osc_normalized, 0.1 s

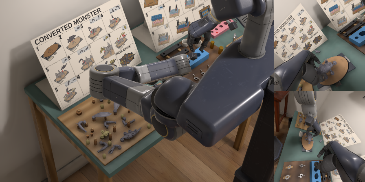R 415 -275 175, 1 0 -100, 50 87 0, 8, tips 15 30 125, 15 62 125, 6 44 75, -10 40 66, -22 39 60. L 437 -87 76, 2 -1 -100, -100 -1 -2, 23, tips 15 -20 124, 15 -73 125, 6 -43 74, -10 -41 64, -22 -40 57. Base. Camera -402 787 1345, 50 -46 -73, -66 -75 1

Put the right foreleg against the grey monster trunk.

[0.000, 0.000, 0.000, 0.000, 0.000, 0.000, 0.84, 0.000, 0.000, 0.000, 0.000, 0.000, 0.000, 0.000, 0.000, 0.000, 0.000, 0.000, 0.000, 0.000, 0.000, 0.000, 0.003, 0.007, 0.049, 0.001, 0.000, 0.015, 0.51, 0.000, 0.000, 0.000, 0.000, 0.000, 0.000, 0.000, 0.000, 0.000, 0.000, 0.000, 0.000, 0.005, 0.000, 0.010, 0.000, 0.000, 0.000]
